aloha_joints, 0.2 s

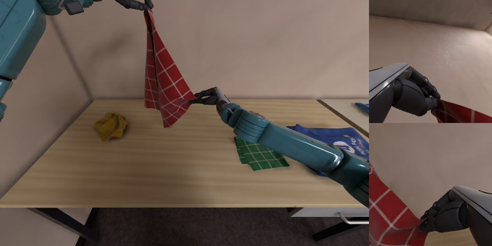R joints 68 39 -66 110 2 -41 129, 616 -41 1077, 44 83 -35, 89 -35 30, 0, tips 17 40 126, 23 51 126, 8 50 126. L joints 100 31 -48 66 110 -44 -29, 666 102 1342, 47 -67 -57, -33 47 -82, 0, tips 14 -44 123, 23 -51 125, 4 -51 124. Torso joints 277. Base. Head 0 40. Camera 165 0 1342, 77 0 -64, 0 -100 0
[1.744, 0.533, -0.839, 1.154, 1.915, -0.760, -0.509, 0.00, 0.014, -0.044, 0.123, 0.023, -0.051, 0.125, 0.004, -0.051, 0.124, 1.194, 0.678, -1.158, 1.924, 0.027, -0.715, 2.255, 0.00, 0.017, 0.040, 0.126, 0.023, 0.051, 0.126, 0.008, 0.050, 0.126, 0.277, 0.000, 0.000, 0.000, -0.001, 0.698]

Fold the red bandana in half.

[1.734, 0.576, -0.900, 1.216, 1.807, -0.655, -0.391, 0.00, 0.018, -0.066, 0.112, 0.020, -0.036, 0.117, 0.005, -0.045, 0.121, 1.287, 0.695, -1.209, 1.884, 0.074, -0.744, 2.171, 0.00, 0.018, 0.075, 0.111, 0.018, 0.029, 0.115, 0.005, 0.039, 0.120, 0.278, 0.000, 0.000, 0.000, -0.001, 0.698]
